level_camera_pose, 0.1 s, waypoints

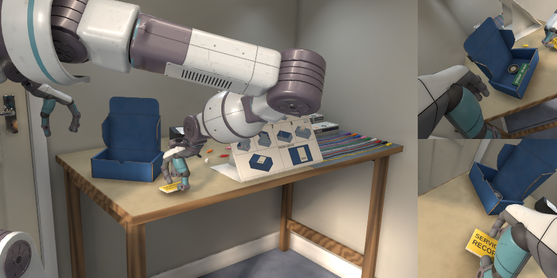R -101 540 1374, 1 100 0, -56 1 83, 28, tips 25 26 133, 24 94 139, 8 55 84. L -508 384 1507, 0 100 0, -71 0 -70, 74, tips 21 -11 153, 30 -105 155, 6 -106 155. Base. Camera 557, 0 26 96, 100 -1 0
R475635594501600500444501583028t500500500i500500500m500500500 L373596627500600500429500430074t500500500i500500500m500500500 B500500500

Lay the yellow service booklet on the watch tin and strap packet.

R475631594500600500444500583013t500507499i501491497m500501497 L373596627500600500429500430075t500501500
